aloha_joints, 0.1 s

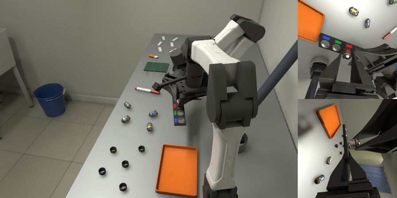R joints 21 -30 165 -23 37 67, 221 -68 136, 24 95 -22, -5 24 97, 7. L joints 71 7 89 70 88 -87, 213 -29 162, 4 -24 -97, 36 -90 24, 31. Camera 153 681 687, 19 -79 -59, -98 -22 -3
[1.239, 0.125, 1.552, 1.217, 1.532, -1.525, 0.41, 0.362, -0.528, 2.872, -0.404, 0.647, 1.166, 0.10]

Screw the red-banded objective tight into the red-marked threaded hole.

[1.234, 0.191, 1.460, 1.243, 1.532, -1.122, 0.41, 0.362, -0.528, 2.872, -0.404, 0.647, 1.166, 0.00]
